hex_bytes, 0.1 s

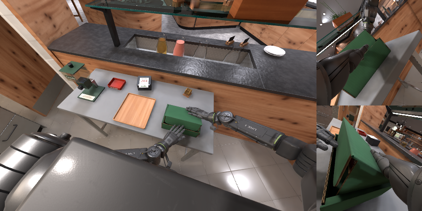R 235 635 314, -33 94 -2, -56 -18 81, 24, tips 47 88 61, 23 121 81, 4 129 85, -15 122 82, -33 103 71. L 104 652 195, 32 88 35, -61 47 -63, 24, tips 47 -87 63, 22 -119 84, 4 -129 85, -14 -118 86, -34 -103 72. Base. Head 17 56. Camera 1502, 0 83 56, 100 0 0

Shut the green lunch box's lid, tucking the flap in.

7E580A82A7A776B7C4B0F80080080080D7FF80180080080080080080080080080081784A7BC7F87FD7E6B49800800800800800800800800800800800800800800800800800800800800
